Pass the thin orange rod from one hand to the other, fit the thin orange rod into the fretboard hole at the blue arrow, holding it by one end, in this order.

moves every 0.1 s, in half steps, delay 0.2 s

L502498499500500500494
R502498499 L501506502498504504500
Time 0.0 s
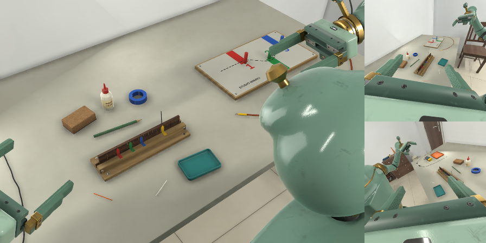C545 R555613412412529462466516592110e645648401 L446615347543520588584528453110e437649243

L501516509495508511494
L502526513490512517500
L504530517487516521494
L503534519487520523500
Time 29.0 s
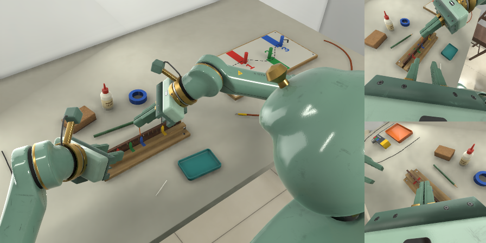C545 R474660414424564497495500600001e586641414 L464652385539562569587500451030e433656286

R500502500
hold
hold
R500502500500500500529
hold
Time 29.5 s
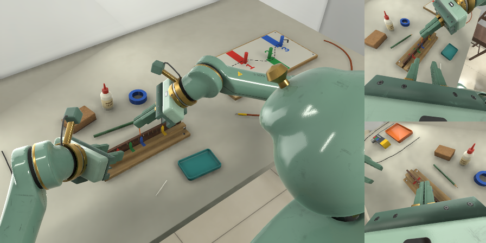C545 R473660414423564497495500600001e586641414 L464652385539562569587500451030e433656286

hold
hold
R506490498
R516478499
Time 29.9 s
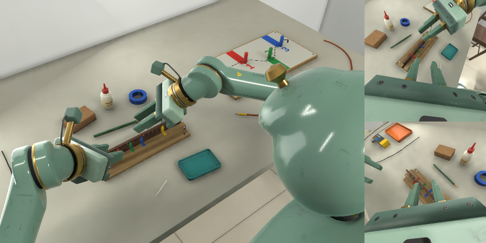C545 R473661414423564497495500600030e586641414 L464652385539562569587500451030e433656286

R527464501
R536454500
R540448502
R542446501
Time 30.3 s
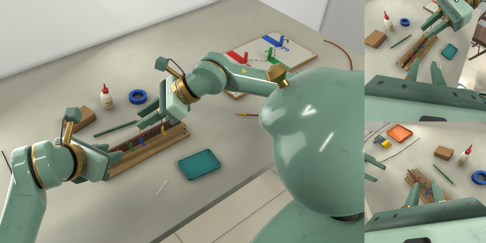C545 R478654414423564497495499600030e590638415 L464652385539561569587500451030e433656286

R539450500
R534454501
R524468500
R512486499
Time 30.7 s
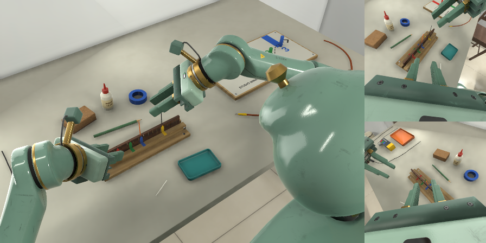C545 R486645414423564497495500600030e597633417 L464652385539561569587500451030e433656286

hold
hold
hold
hold
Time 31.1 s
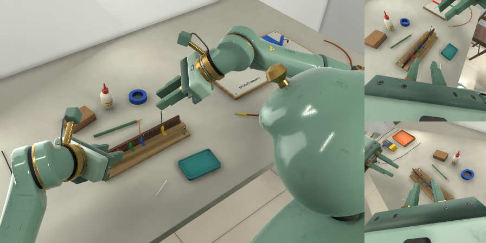C545 R488642414423564497495500600030e598632418 L464652385539562569587500451030e433656286

hold
hold
hold
hold
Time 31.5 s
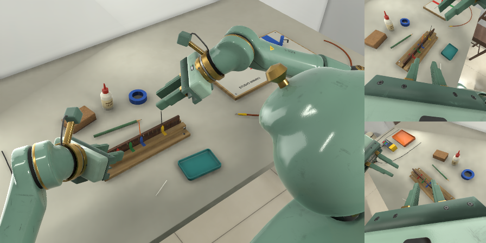C545 R488642414423564497495500600030e598632417 L464652385539562569587500451030e433656286

hold
hold
hold
hold
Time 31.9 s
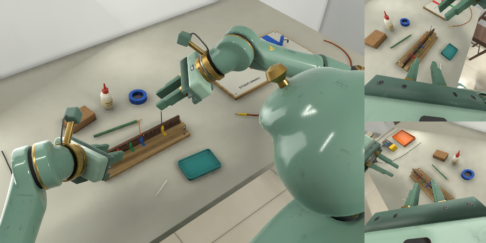C545 R488642414423564497495500600030e598632417 L464652385539562569587500451030e433656286

done
